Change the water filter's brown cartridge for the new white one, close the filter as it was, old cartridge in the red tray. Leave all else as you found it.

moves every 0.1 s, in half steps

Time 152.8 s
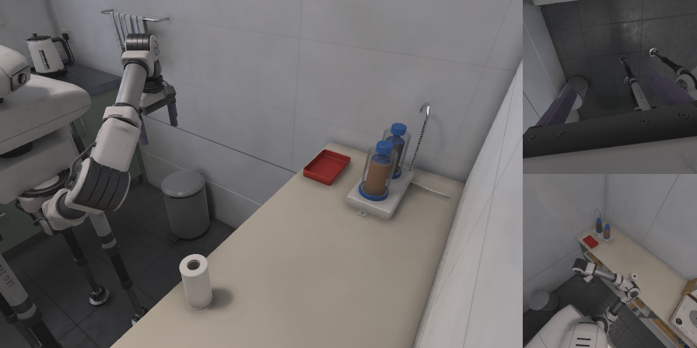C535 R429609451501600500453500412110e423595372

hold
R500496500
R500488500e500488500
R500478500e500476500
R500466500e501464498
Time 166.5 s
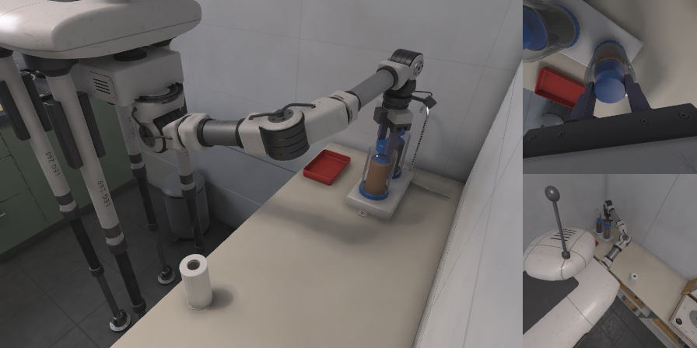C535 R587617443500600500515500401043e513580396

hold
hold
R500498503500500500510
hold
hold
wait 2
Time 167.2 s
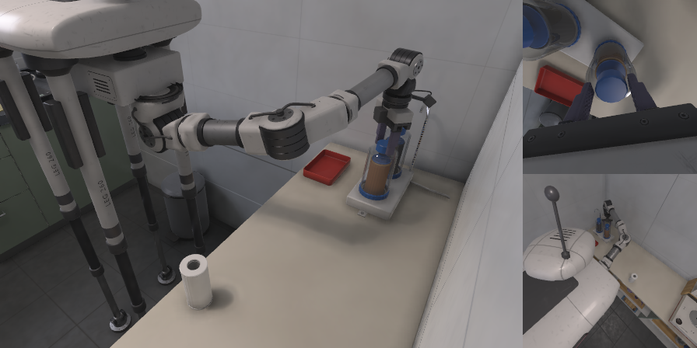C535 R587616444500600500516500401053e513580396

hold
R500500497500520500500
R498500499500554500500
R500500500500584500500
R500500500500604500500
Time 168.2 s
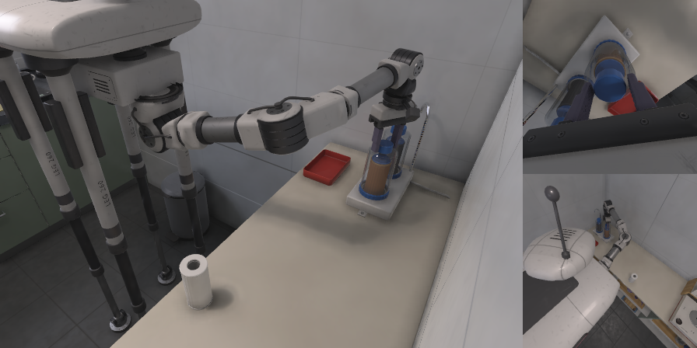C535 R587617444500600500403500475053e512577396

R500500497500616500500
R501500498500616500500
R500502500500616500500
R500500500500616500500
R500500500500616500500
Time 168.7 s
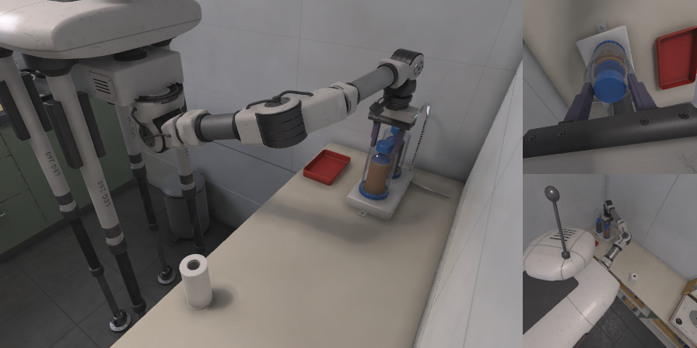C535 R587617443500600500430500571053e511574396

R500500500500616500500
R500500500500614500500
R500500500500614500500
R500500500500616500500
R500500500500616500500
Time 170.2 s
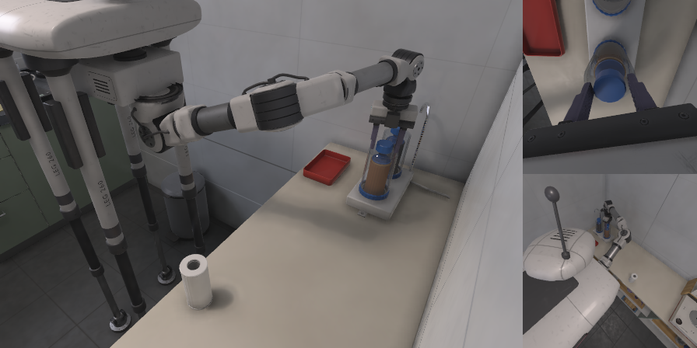C535 R587617443500600500593500464053e509566398

hold
R500500500500500500460
R500500500500500500460
R500500500500500500460
hold
hold
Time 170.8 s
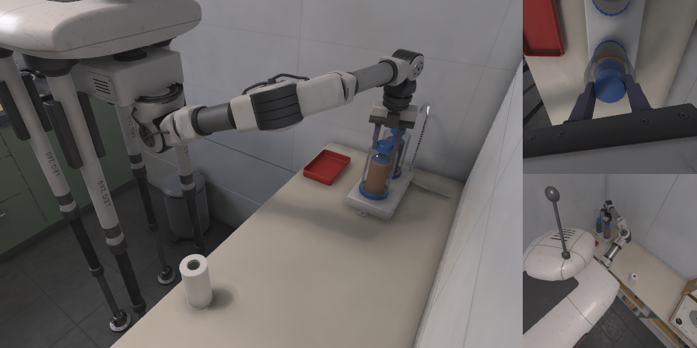C535 R587617443500600500593500464044e509566398

R500500500500500500460
R500500500500500500490
R500500500500500500490
R500500500500480500490
R500500500500446500500
R500498500500414500500
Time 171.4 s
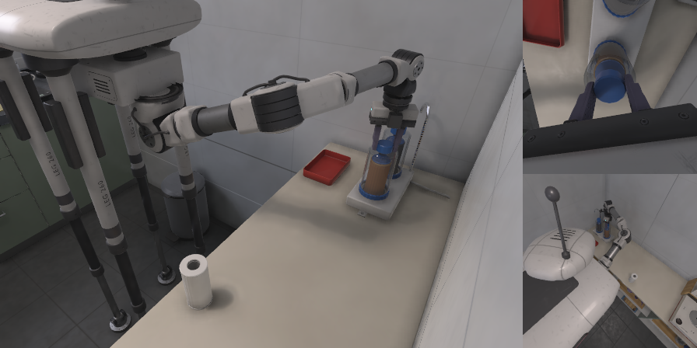C535 R587617443500600500598500480043e509567397

R500498500500396500500
R500498500500388500500
R500498500500384500500
R499498502500384500500
R499498502500384500500
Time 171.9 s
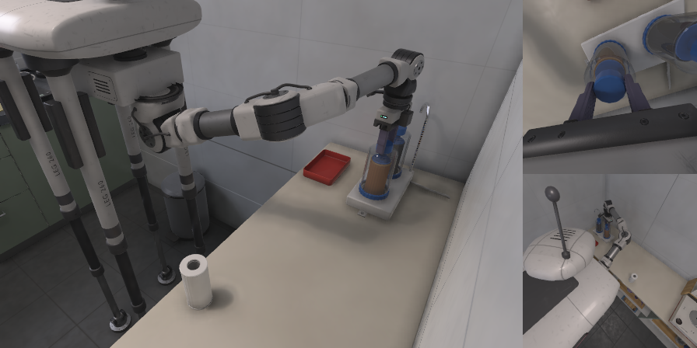C535 R587617443500600500563500578043e510571397

R499498502501384498500
R499498502501384498500
R499498502501384498500
R499498502501384498500
R500498500502384501500
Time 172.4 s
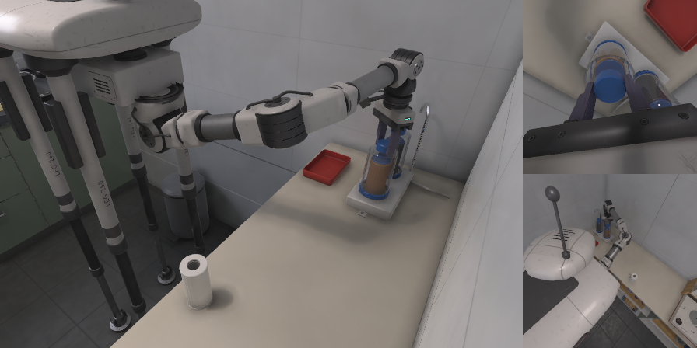C535 R587616443500600499464501593043e511574396

R500498500502384501500
R500498500502384501500
R498498499502384501500
R498498499502384501500
R500498500502384501500
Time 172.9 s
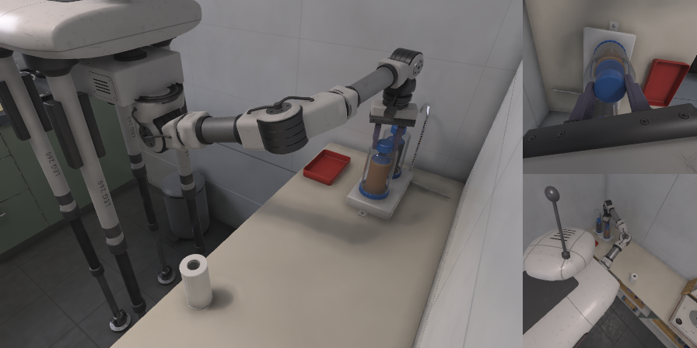C535 R587616443500600500401500516043e512577396

R500498500502384501500
R500498500502384501500
R500498500502386501500
R500498500500386500500
R500498500500384500500
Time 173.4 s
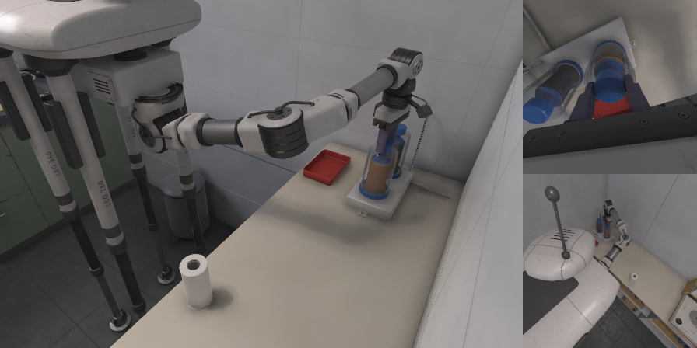C535 R587616443500600500436500423043e513579395

R501498498500384500500e500490503
R501498498500390500500
R501498498500400500500
R503498500500426500500
R502498501500464500500
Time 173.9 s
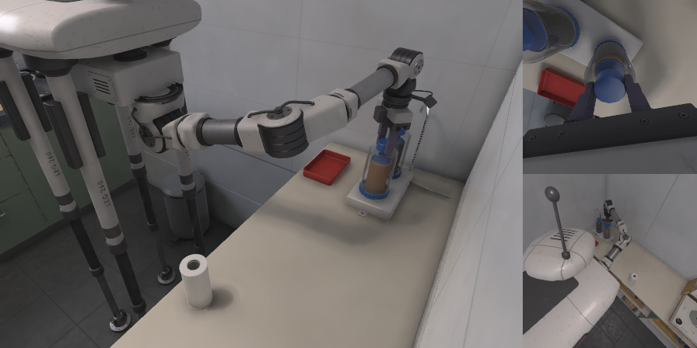C535 R587616443500600500514500401043e512579395

R502498501500490500500
hold
hold
R500500500
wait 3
R500500500500500500510
hold
hold
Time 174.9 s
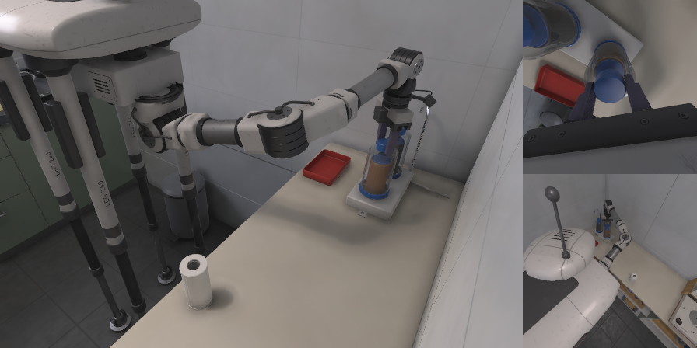C535 R587616443500600500516500401051e512579395

hold
R500500500500512500500
R500498500500538500500
R502498501499568502500
R502500501499594502500
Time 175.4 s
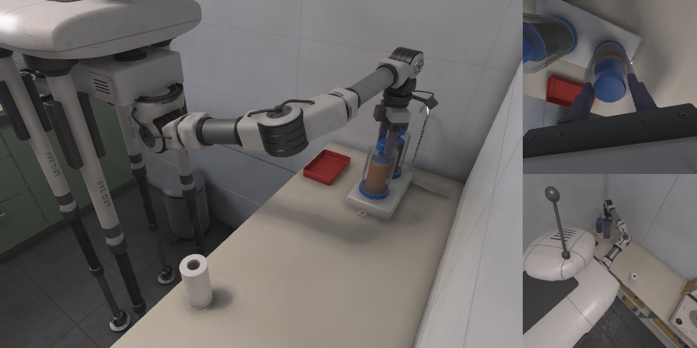C535 R587616443500600500490500401053e512578396

R500500500500610500500
R500500500501614498500
R500500500500616500500
R500500500500616500500
R500500500500616500500
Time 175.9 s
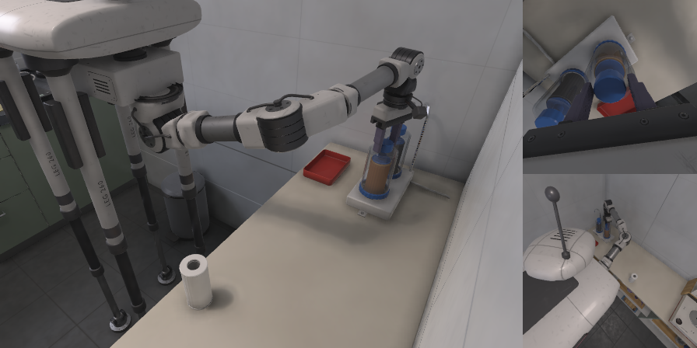C535 R587616443500600500410500456053e512576396

R498500499500616500500
R500500497500616500500
R500500500500616500500
R500500500500610500500
R500500500500594500500
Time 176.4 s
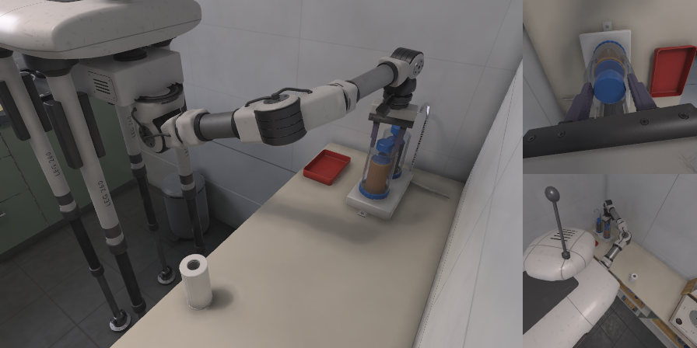C535 R587616443500600500416500554053e511572396

R500500500500568500500
R500500500500536500500
hold
hold
R500500500500500500460
R500500500500500500460
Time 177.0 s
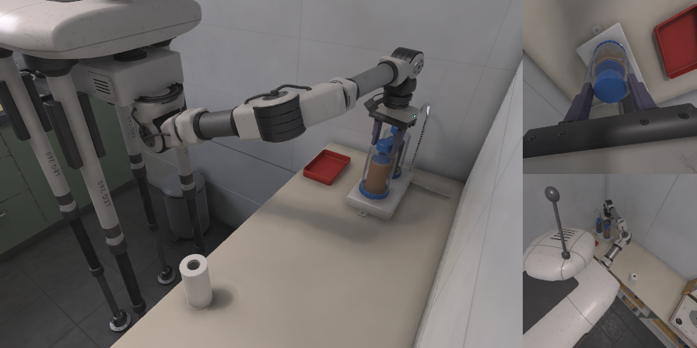C535 R587616443500600500438500578053e510571396

R500500500500500500460
hold
R500500500500500500460
R500500500500498500490
R500500500500486500490
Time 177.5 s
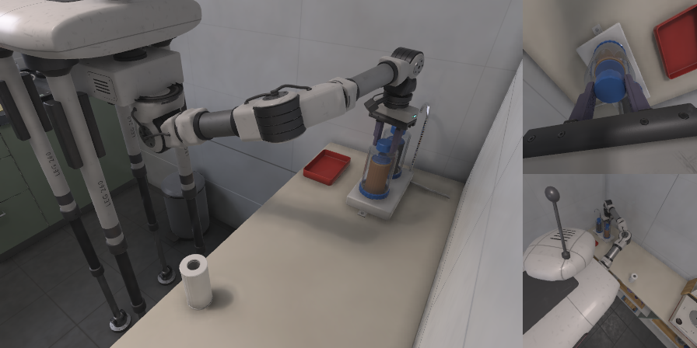C535 R587616443500600500436500577043e510571396

R500500500500454500490
R500498500500422500500
R500498500500400500500
R500496500500390500500
R500496500500384500500
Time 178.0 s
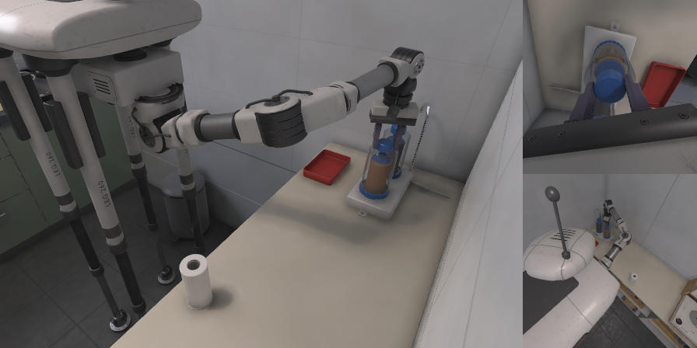C535 R587616443500600500400500509043e511574396

R500496500500384500500
R499494502500384500500
R499494502500384500500
R499492502500384500500
R499492502500388500500
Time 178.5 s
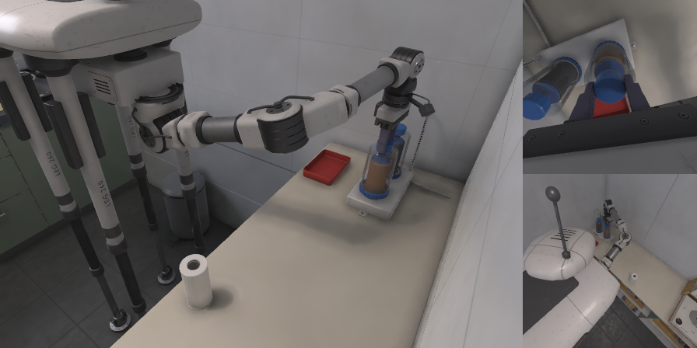C535 R587616443500600500442500419043e512577396

R499492502500398500500
R499492502500420500500
R500492500500458500500
hold
hold
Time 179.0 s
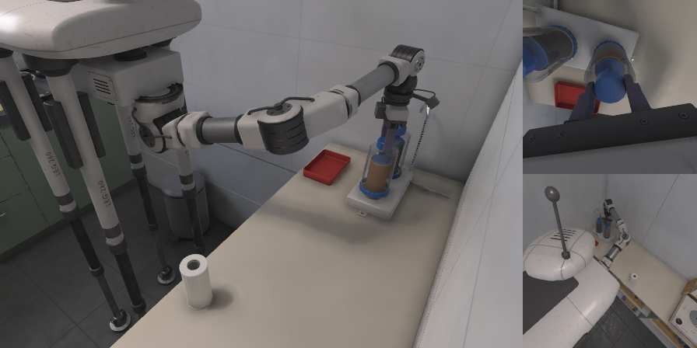C535 R587615443500600500484500401043e512577396

R500500500500500500500
hold
R499494502
R500484500
R500464500
R500438500
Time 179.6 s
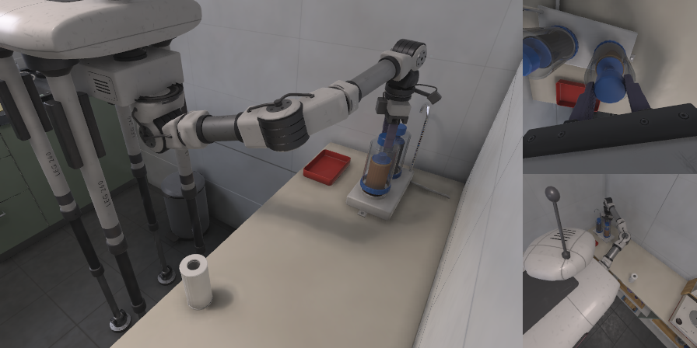C535 R587610443500600500484500401043e512576397

R500416500
R500398500
R501390498
R501388498
R501398493
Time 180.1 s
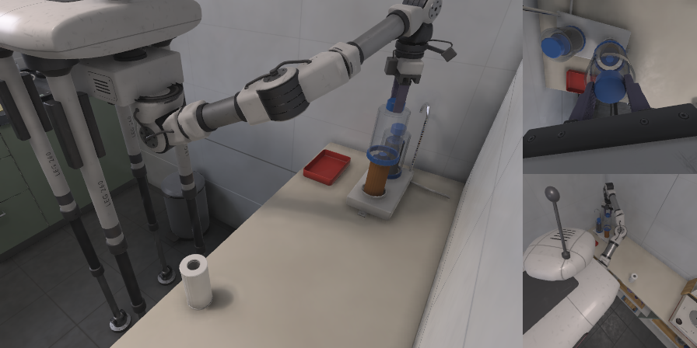C535 R587583443500600500484500401043e512563407

R500418479
R498448456e484462512
R496482428
R492506408
R493528401
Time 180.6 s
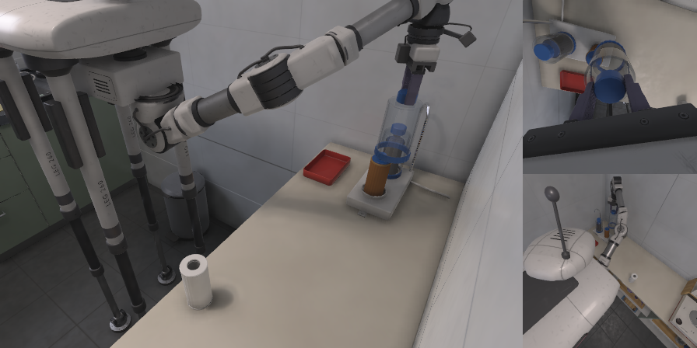C535 R586575427500600500484500401043e508556406

R492540406
R491550416
R494560428
R496574441
R497588452
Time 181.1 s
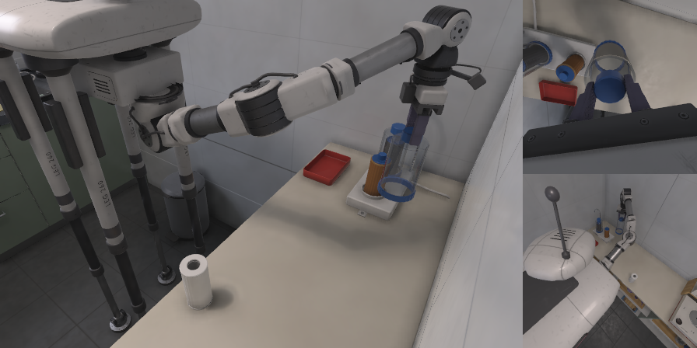C535 R585591407500600500484500401043e503564390

R495598464
R495604475
R498608485
R499602492
R498586496
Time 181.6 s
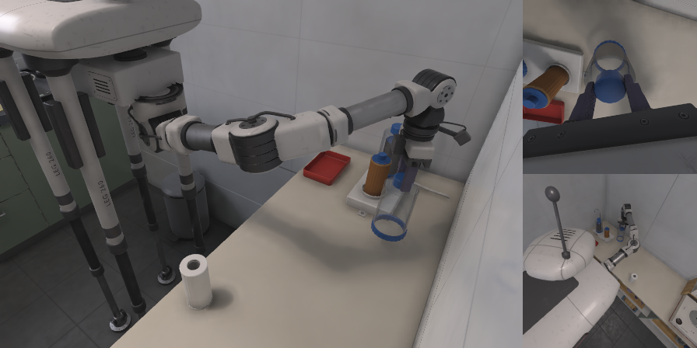C535 R585619402500600500484500401043e499577379

R497564500
R497540500
R500522500
R500508500
hold
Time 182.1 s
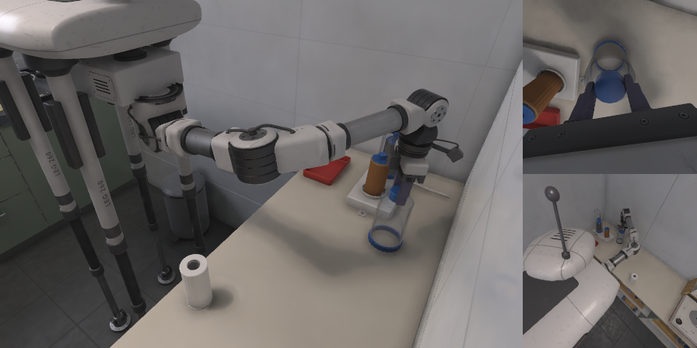C535 R585627402500600500484500401043e499582377

hold
R500502500502500501514
hold
hold
hold
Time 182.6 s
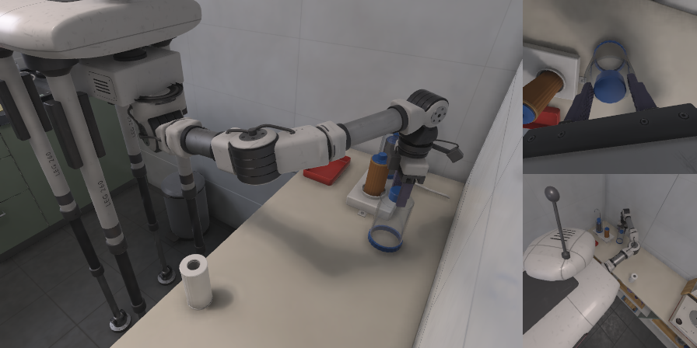C535 R585627402500600500484500401057e499582377

hold
hold
R500498500
R500490500
R500478500500500500517
R503458503
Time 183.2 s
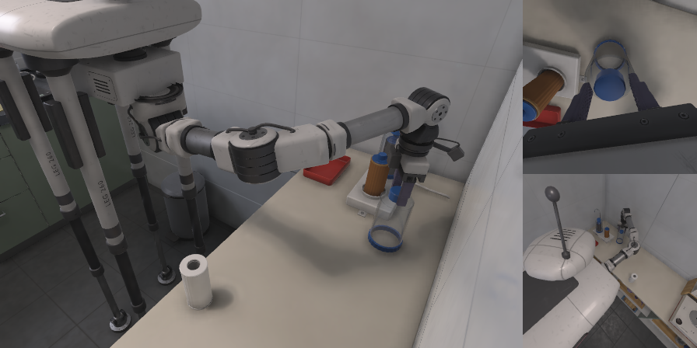C535 R585625402500600500484500401057e499581377

R506440508
R518440531
R532454557
R541474581
R539488592
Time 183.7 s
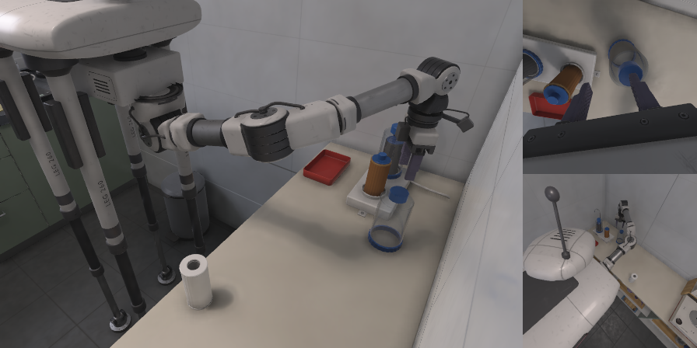C535 R589613410500600501484501401058e506575387

R520494599
R499496602498500499500
R481506595
R473518585
R475546563
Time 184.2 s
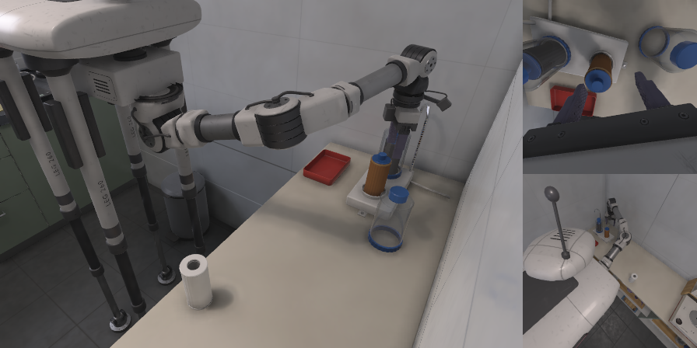C535 R589613438500600499484500401074e511574396

R483570541
R491580519
R496574507
R497556503
R500538500
